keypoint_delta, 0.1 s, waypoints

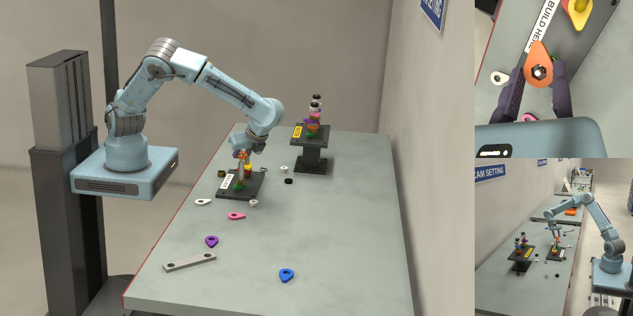R 43 645 1669, -27 82 51, 89 0 46, 34. Base. Camera 783, 1 37 93, 100 -2 0

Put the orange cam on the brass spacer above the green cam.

R500514500508500505492500495 B500500500
